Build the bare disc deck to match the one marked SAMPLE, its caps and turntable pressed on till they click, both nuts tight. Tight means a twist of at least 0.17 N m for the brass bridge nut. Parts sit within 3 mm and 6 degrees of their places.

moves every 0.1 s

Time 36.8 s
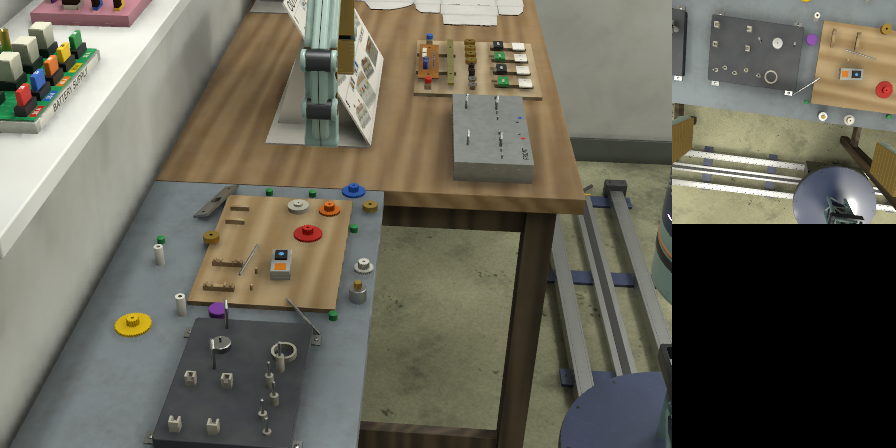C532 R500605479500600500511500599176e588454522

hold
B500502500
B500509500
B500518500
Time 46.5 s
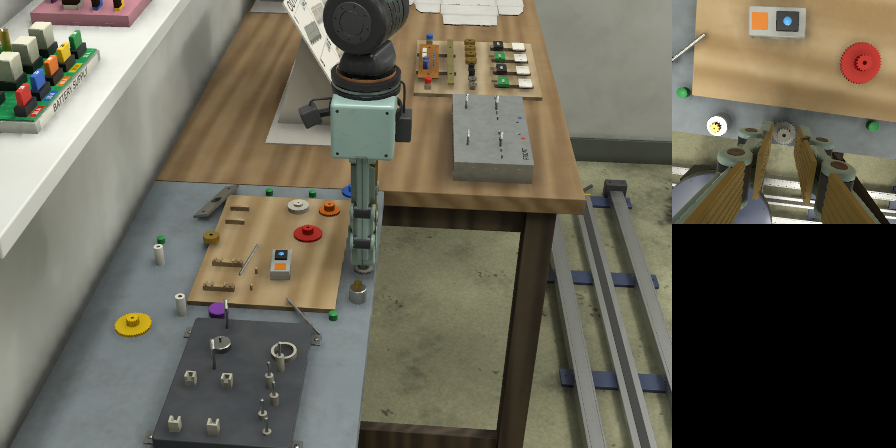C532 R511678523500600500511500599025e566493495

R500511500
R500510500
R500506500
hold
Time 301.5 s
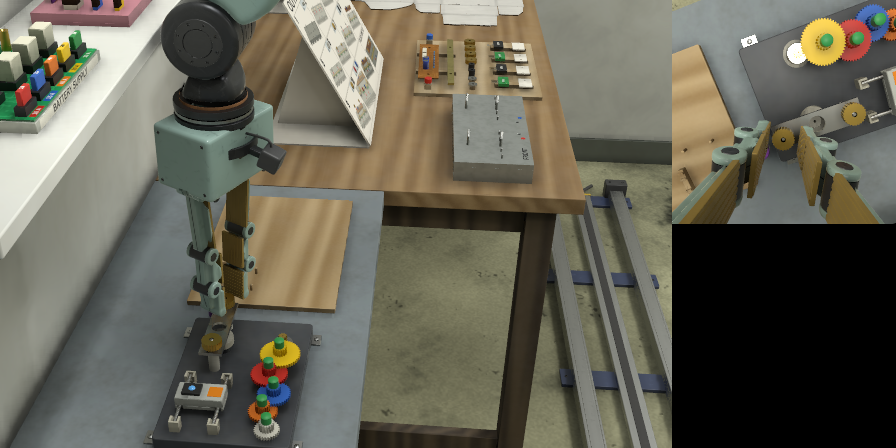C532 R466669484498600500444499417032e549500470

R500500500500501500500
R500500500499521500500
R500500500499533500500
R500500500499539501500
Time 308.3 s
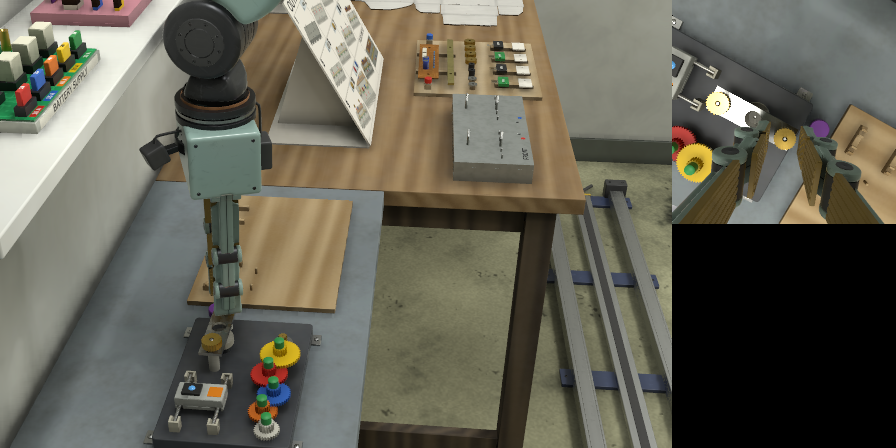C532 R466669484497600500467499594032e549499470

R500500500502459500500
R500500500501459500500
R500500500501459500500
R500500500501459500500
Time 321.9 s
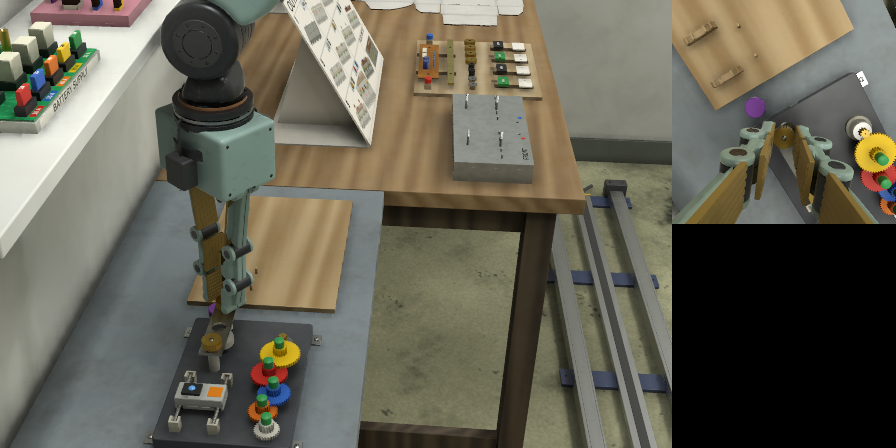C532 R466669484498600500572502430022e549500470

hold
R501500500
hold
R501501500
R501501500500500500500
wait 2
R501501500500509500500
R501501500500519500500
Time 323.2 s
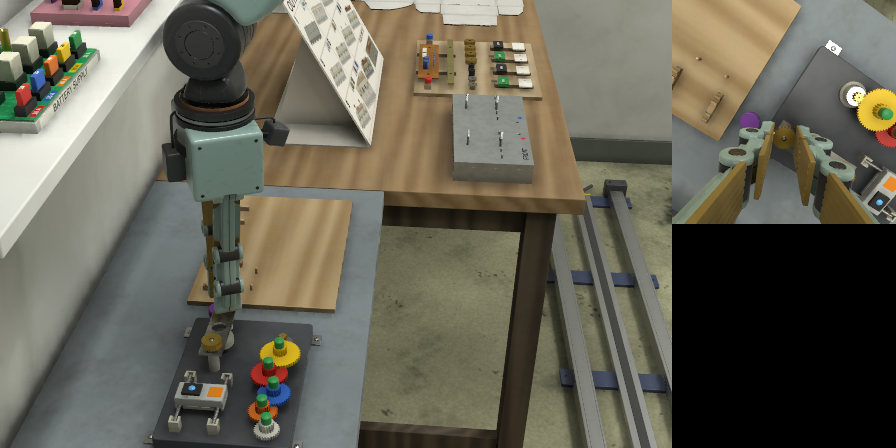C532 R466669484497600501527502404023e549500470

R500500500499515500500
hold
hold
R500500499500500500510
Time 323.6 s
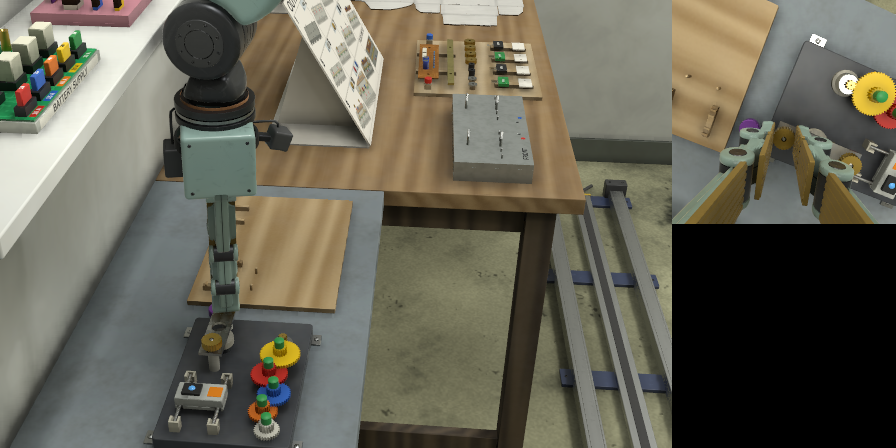C532 R466669484497600500515501401022e549500470

R500500499500500500509
R500500500500498500500
R500500501500496500500
R500499500500489500500
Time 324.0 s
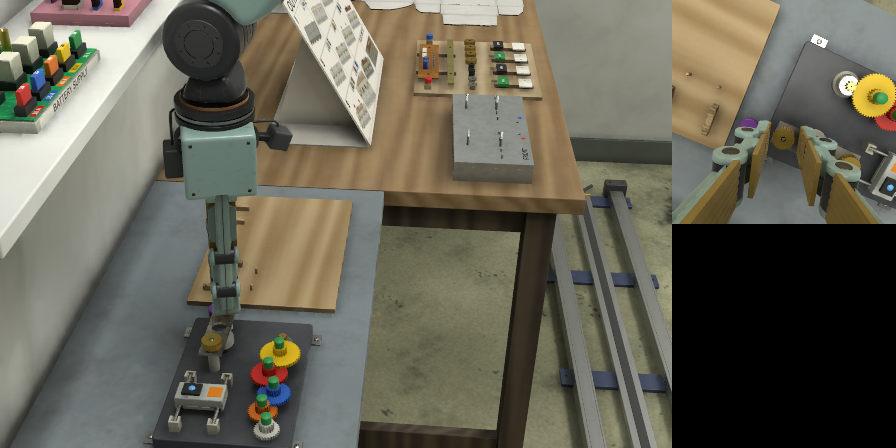C532 R466669484497600500518501402032e549500470

R500499500501482500500
R500498500501477500500
R500499500500475500500
R500498500500475500500
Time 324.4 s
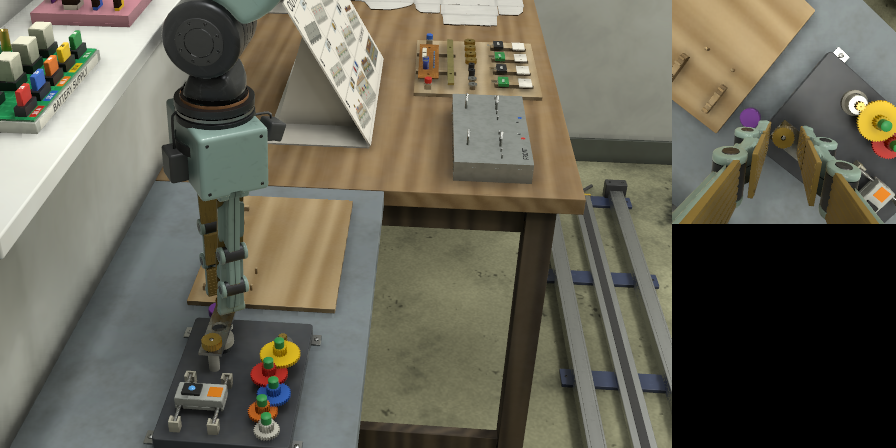C532 R466668484497600500544502410032e550499470

R500499500501475500500
R500498500501474500500
R500499500501474500500
R500499500501477500500
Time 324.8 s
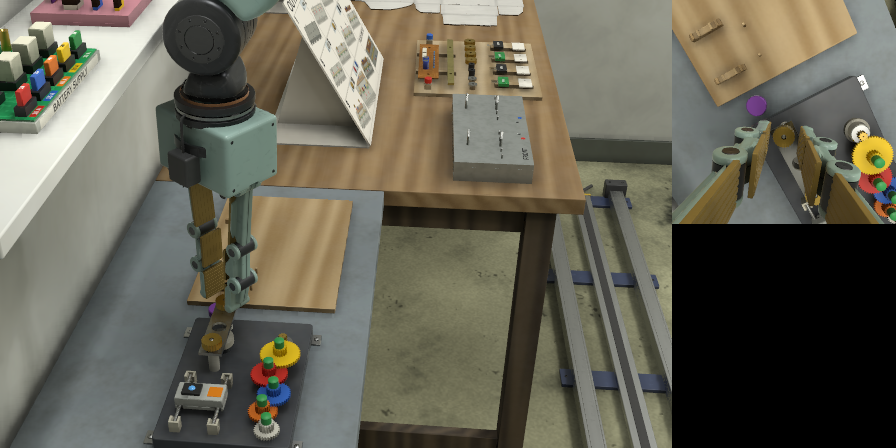C532 R466668484497600500575502434032e550499470

R500499500500480500482
R500499500500486500500
R500499500500493500500
hold
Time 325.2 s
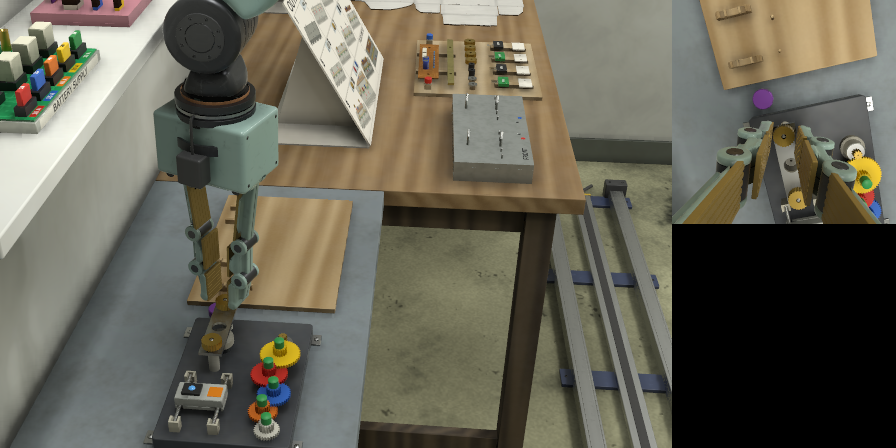C532 R466667484497600500590503456020e550499470

R500500500500499499500
hold
R500500500500500500500
R500500500
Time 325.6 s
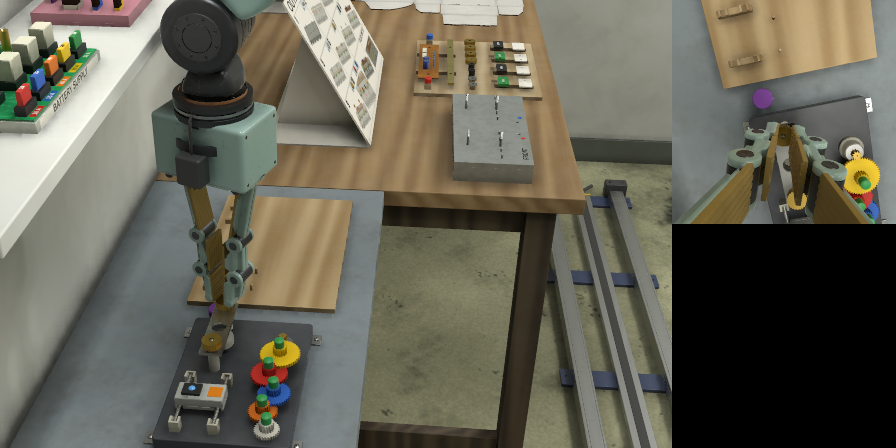C532 R466667484498600500590502457014e550499470

hold
hold
hold
R500501500
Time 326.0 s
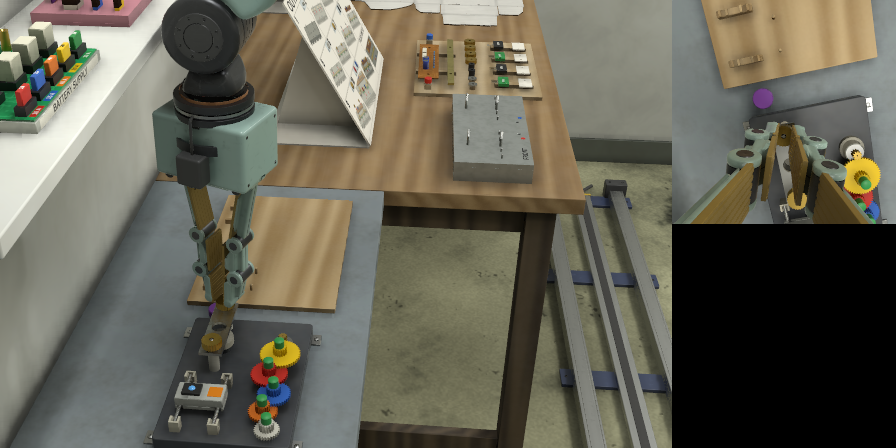C532 R466667484497600500590502456014e550499470

R500503501
R500505501
R500506500
R500508500
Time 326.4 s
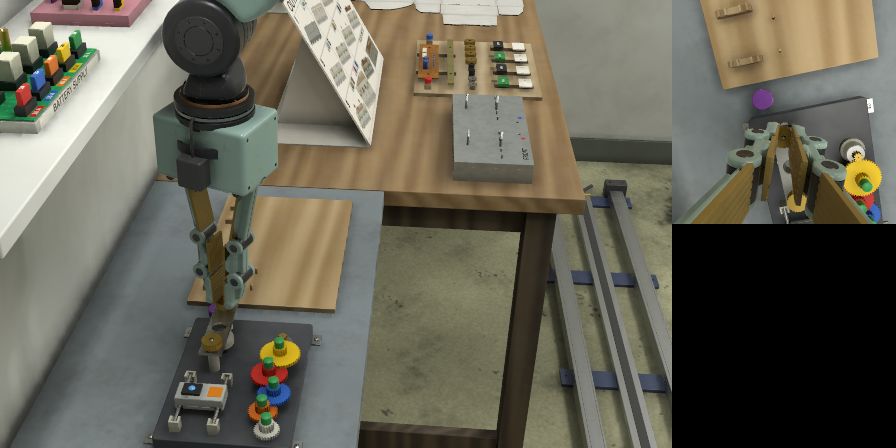C532 R466668484497600500590502456014e550499470

R500510500
R500513500
R500515500500502500500
R500516500500509500500
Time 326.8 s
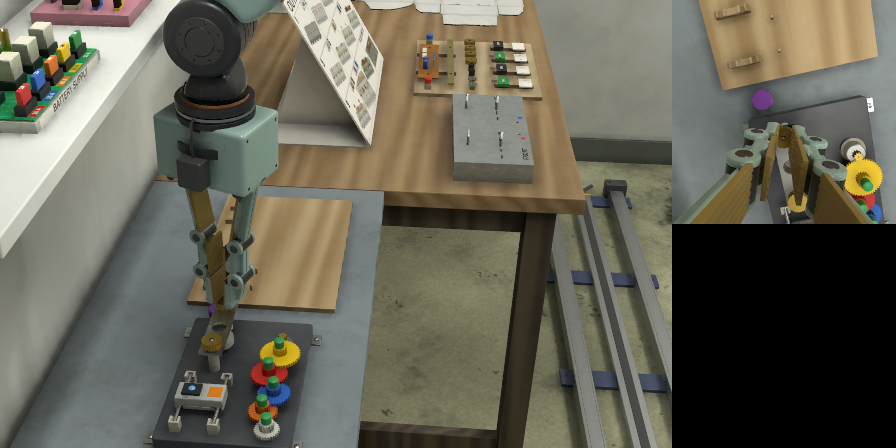C532 R466668484497600501589503454014e549499470

R500516500499518500500
R500516500499528500500
R500516500499537500500
R500516499499540500500
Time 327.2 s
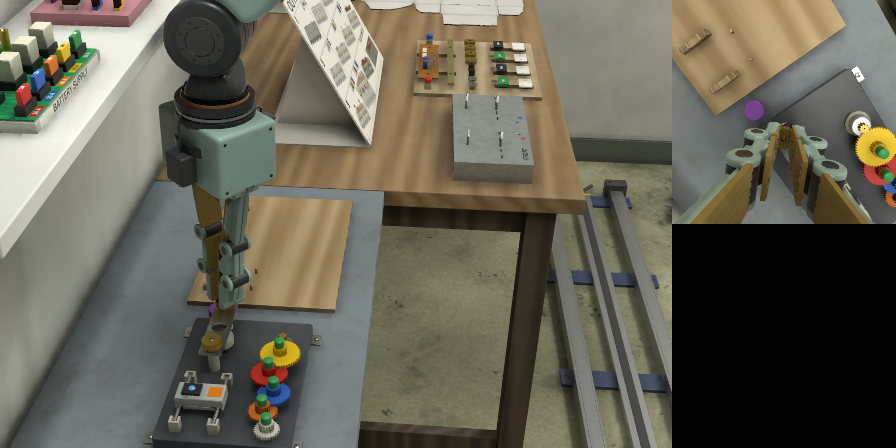C532 R466668484497600501561502420014e549500470

R499516499498541500500
R500516499499536500500
R500516500499528500500
R500516499499518501500
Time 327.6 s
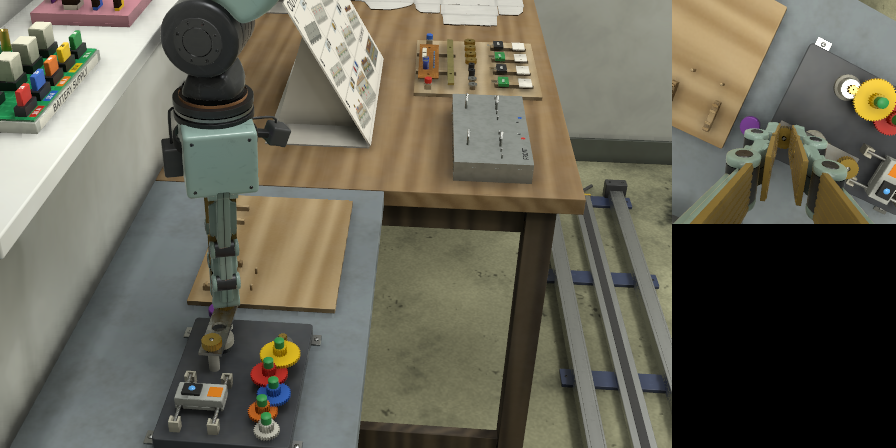C532 R466668484498600501518501402014e549500470

hold
R500516499500503500500
hold
hold
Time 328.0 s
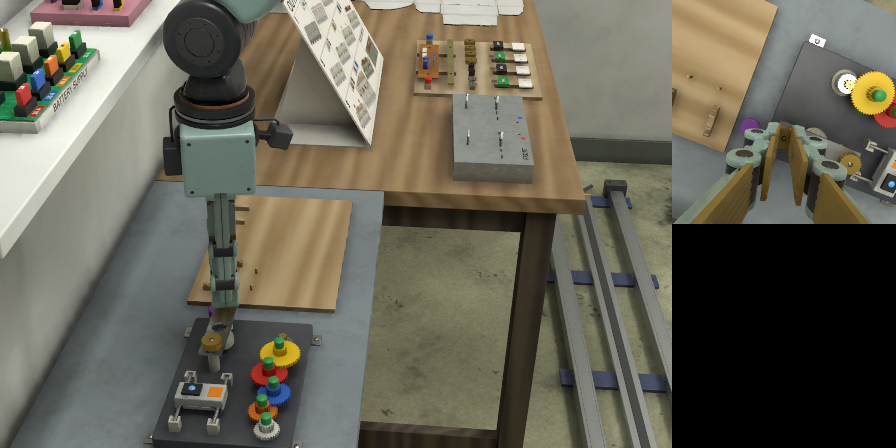C532 R466668484497600501514501401014e549500470

R500515500500500500497
R500508500500500500509
R500501500
R500492500
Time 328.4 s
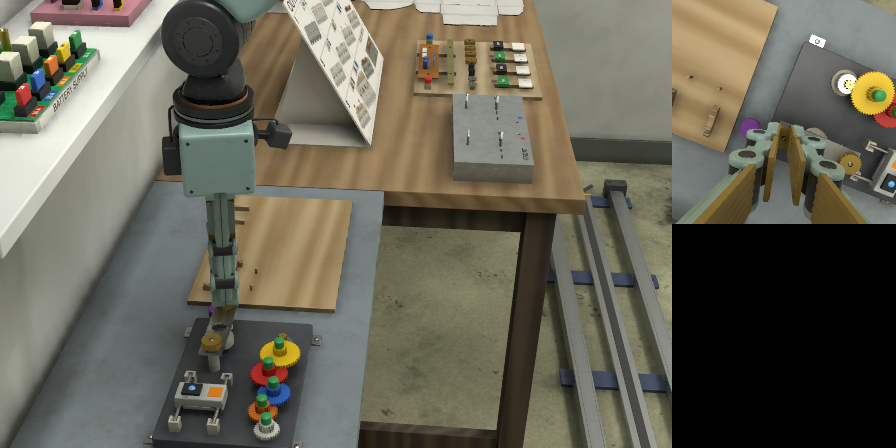C532 R466668484498600501514501401011e550499470

R500484500
R500483500500497500500
R499490502502492500500
R498495504504483500500
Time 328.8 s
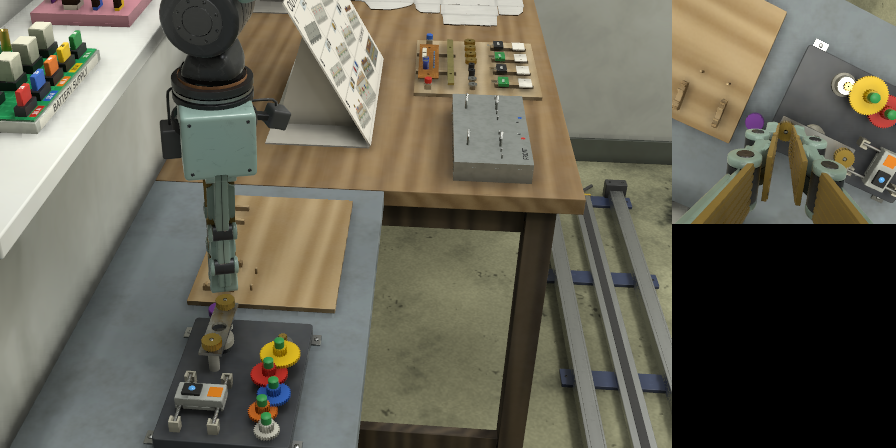C532 R466662485497600502523503403013e553497469

R498496506506475500524
R497496507508470500500
R497496507509468499500
R497497507510467498500
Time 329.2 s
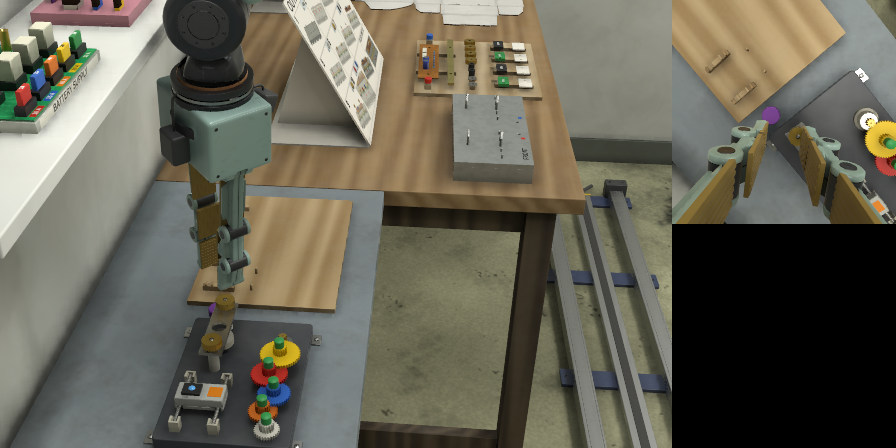C532 R465660487495599510559511420037e554496466

R497498508510467497500
R497501508510467496500
R497504508510467495500
R497508507511467494500
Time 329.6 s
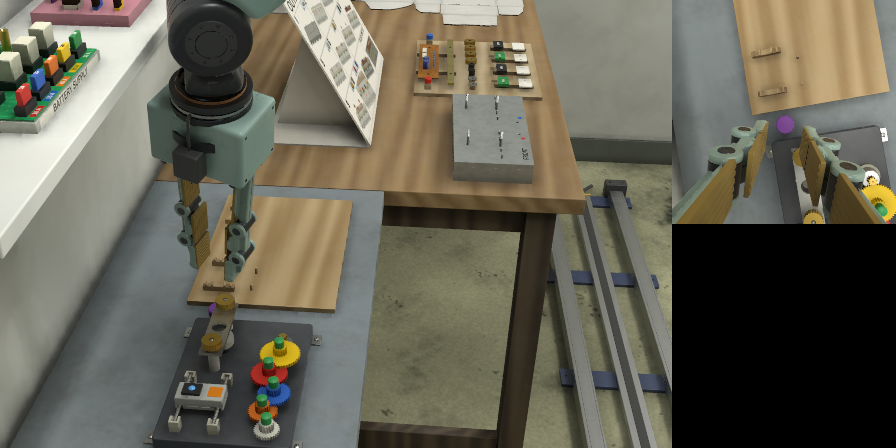C532 R463661491493598521590515460037e553496464

R498509508511467494500
R497510508511468493500
R497510508511470493500
R497512505509475493500
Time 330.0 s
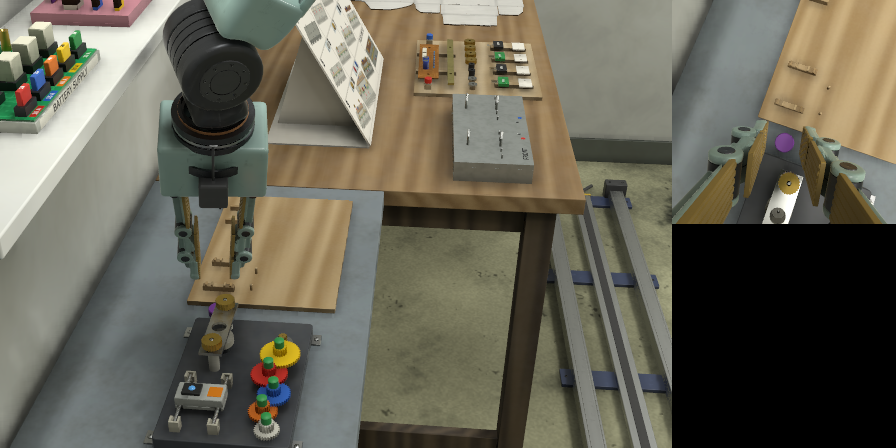C532 R462665495490594532599505514037e550498461

R499515504507482495500
R499520502505490497500
R500520501502496499500
R499515500501499500500
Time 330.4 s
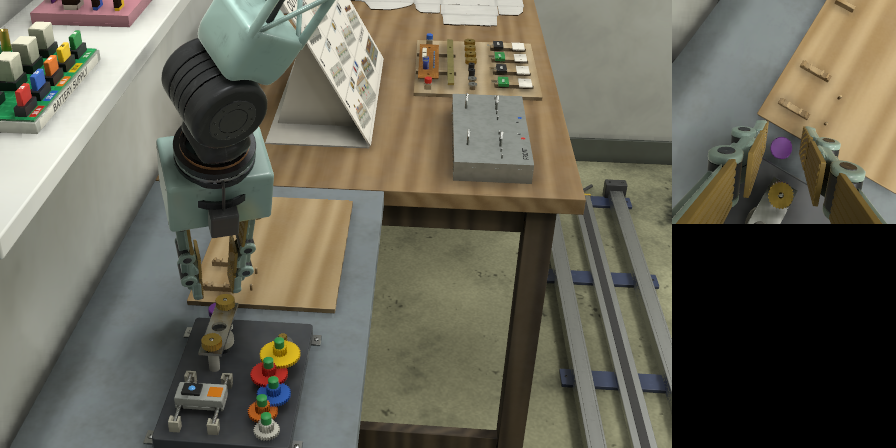C532 R462673496490593536596500528037e545502460

R500508501
R500503500
hold
hold
hold
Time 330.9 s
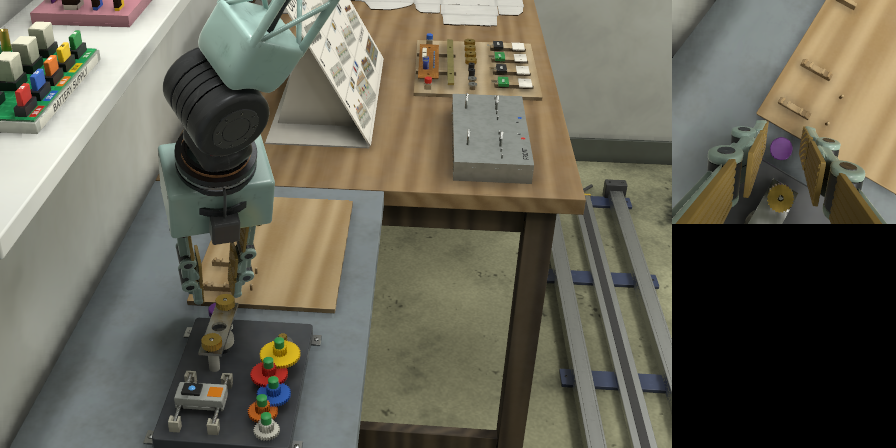C532 R462675496490593536596500528037e543504460

R500505499
R500510499
R500513499
R500511499
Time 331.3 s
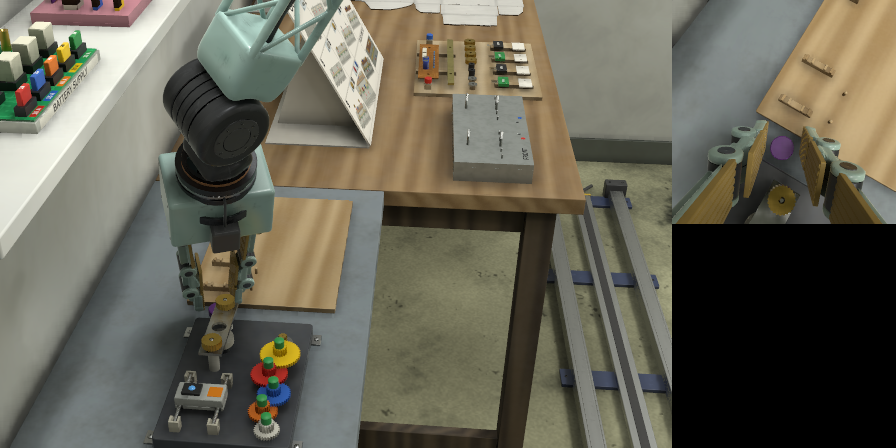C532 R462678495490593536596500528037e541505460

R500507499
hold
hold
R500500501499500500463
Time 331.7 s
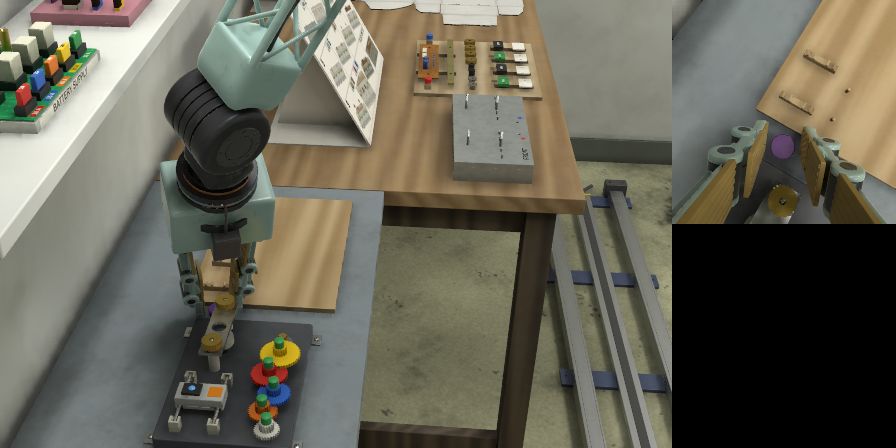C532 R462680495489593536596500528037e540506460

hold
R500500500
hold
hold
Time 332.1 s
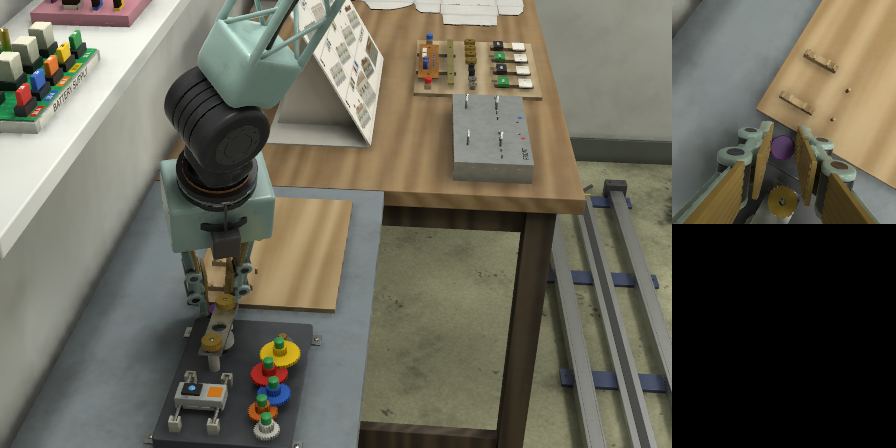C532 R462680495490593536596500528025e540506460

hold
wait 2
R500493500
R500484500
R500471500
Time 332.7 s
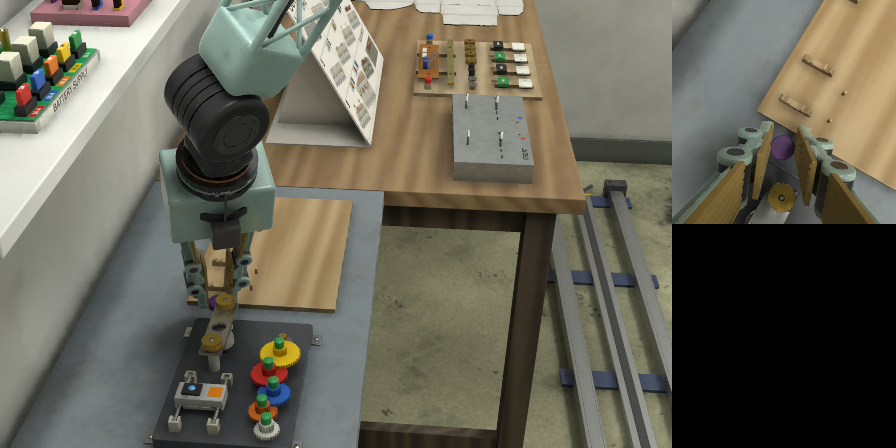C532 R462675495489593536596500528025e542504460

R500463499
R501460494500501499500
R501465487500503499500
R503477476501505499500
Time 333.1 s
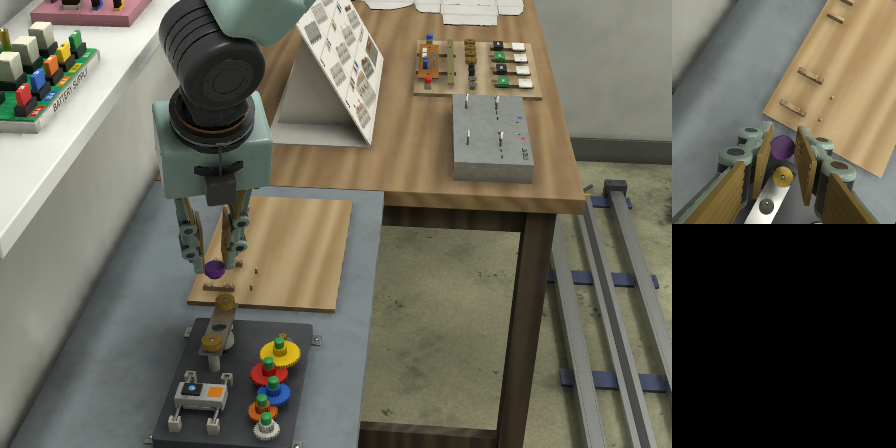C532 R462661493490593535597501526025e552496458

R505489466501506499500
R505504462500507499500
R505514466499506499500
R503517477499504499500
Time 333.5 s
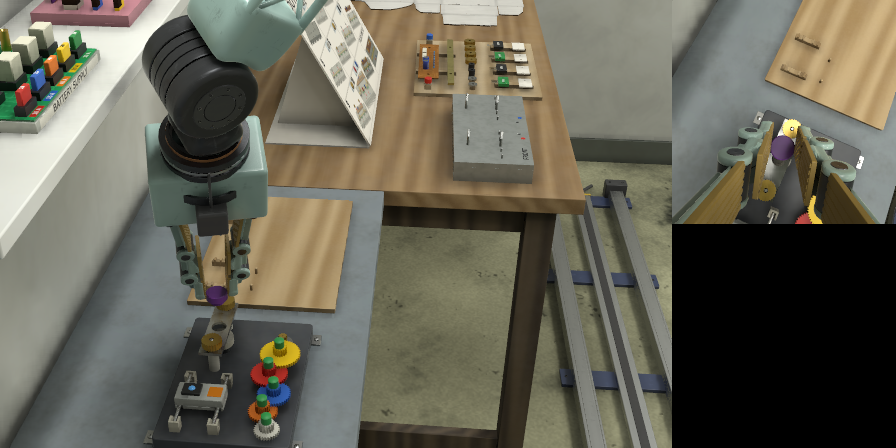C532 R465661477494593537599500516025e551497449

R502514487499502500500
R500510495
R500507499
R500504500
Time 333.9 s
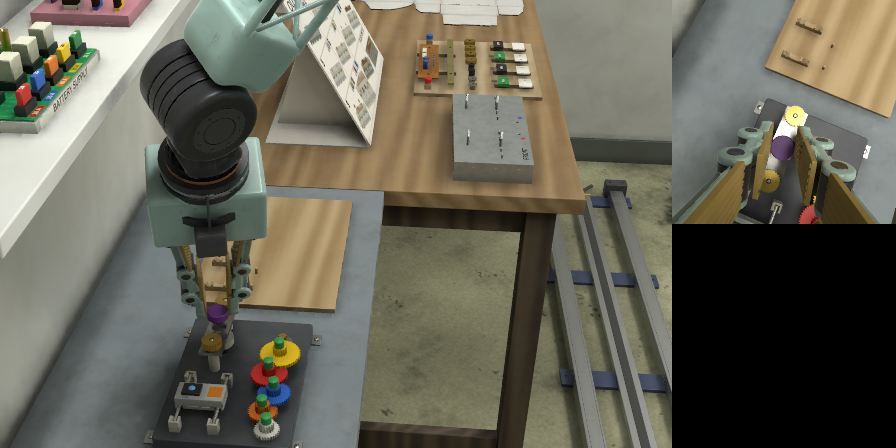C532 R465665475494593536599500515025e549499447

hold
hold
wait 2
R500502501
R500504501
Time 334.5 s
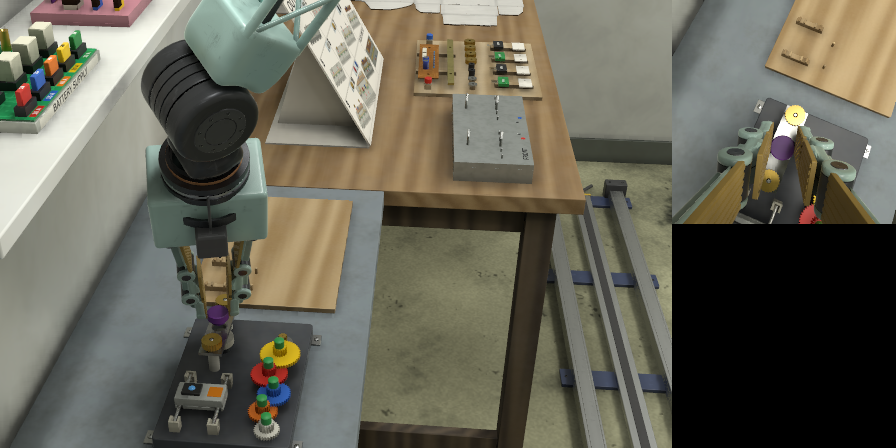C532 R465666475494593536599500515025e548499448

R500505501
R500505500
R500505500
R500504500
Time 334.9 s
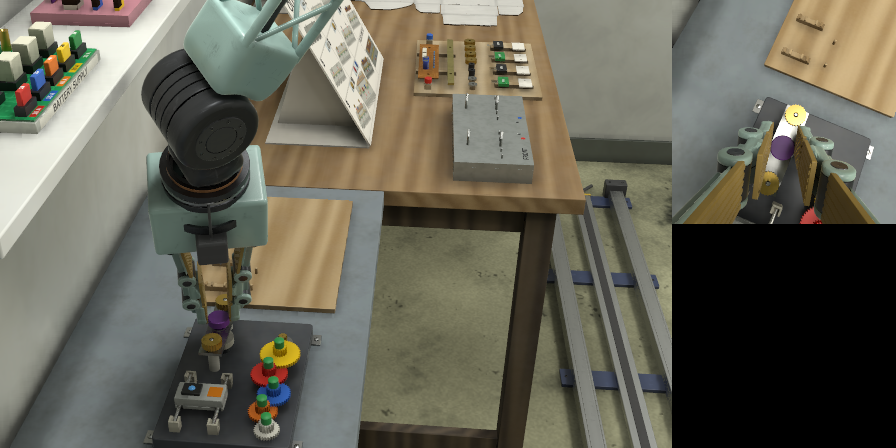C532 R465668475494593536599500515025e547500448

R500500500
hold
hold
hold
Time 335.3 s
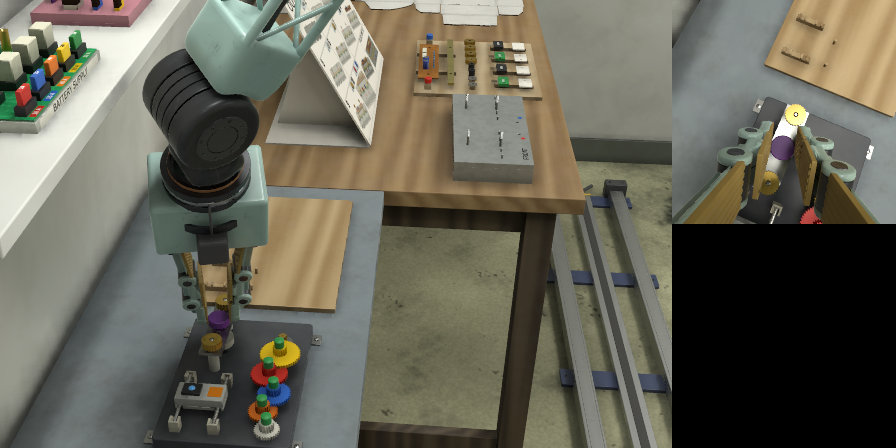C532 R465668475494593536599500515025e547500448

hold
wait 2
R500501500
R500502500
R500503500
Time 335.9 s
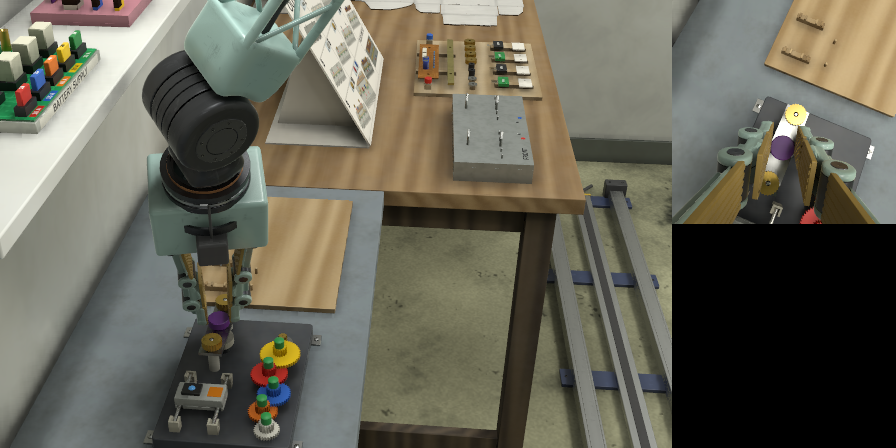C532 R465668475494593536599500515025e547500448

R500503500
R500503500
R500503500
R500503500
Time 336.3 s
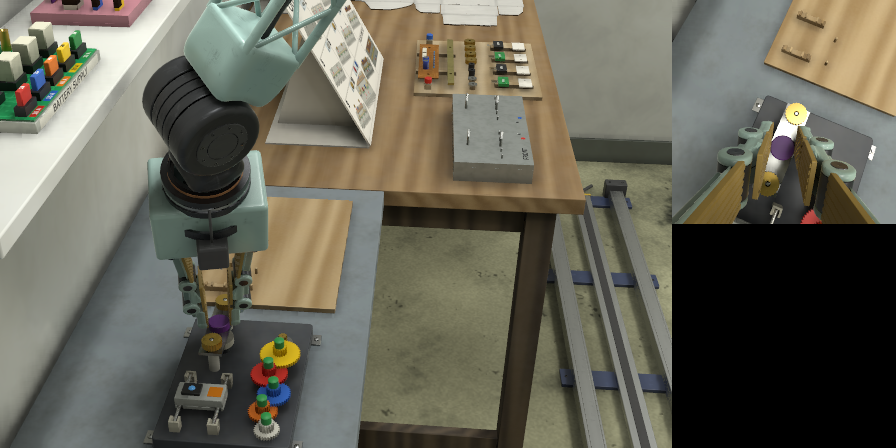C532 R465669475494593536599500515025e546501448

R500503500
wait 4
R499503501
R500503501
R501503500
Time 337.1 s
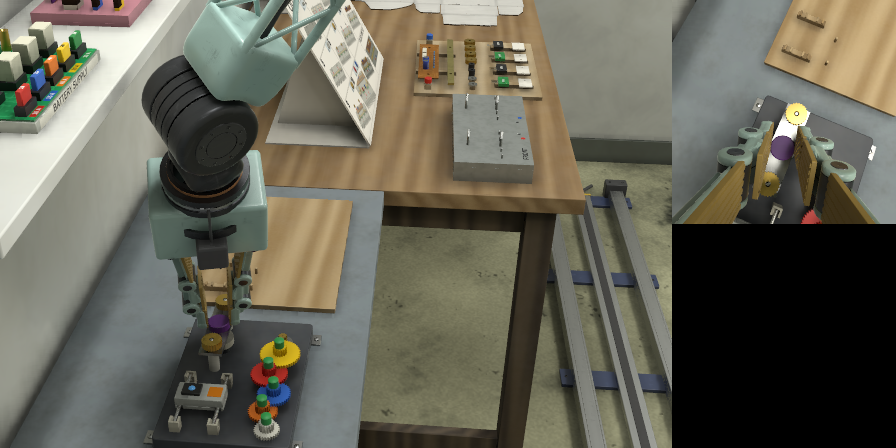C532 R465669475494593536599500515025e546501448

hold
R501503499
hold
R499503499
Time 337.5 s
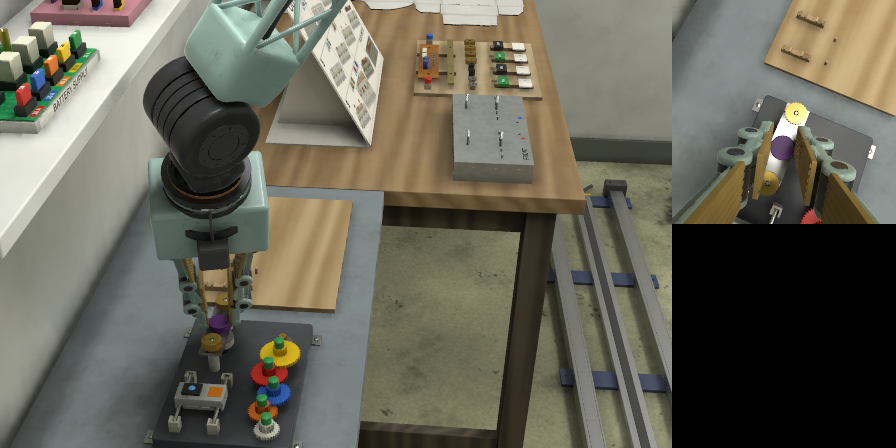C532 R465669475494593536599500515025e546501447

hold
R498503500
R498503501
R499503502
